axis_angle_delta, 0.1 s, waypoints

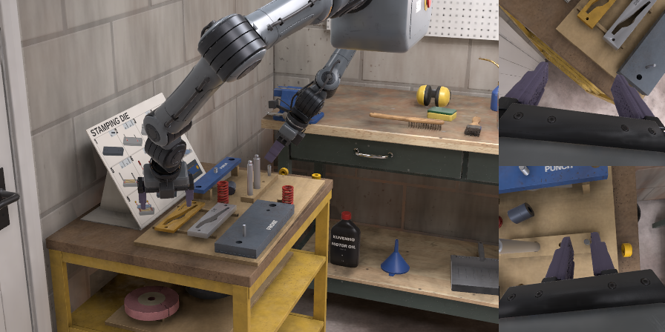R 382 -284 937, 55 6 -84, 11 -99 0, 28. L 409 328 1020, 30 -49 -82, -85 -52 0, 94. Base. Camera -415 1792 1710, 36 -87 -34, -92 -38 -1

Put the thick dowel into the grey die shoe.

right position: 1.0 -0.5 -0.6; rotation: -0.03 0.42 -0.91 0.8
left position: 0.0 -0.1 0.0; rotation: 0.13 0.09 0.99 0.7
base: 0.0 0.0 0.0
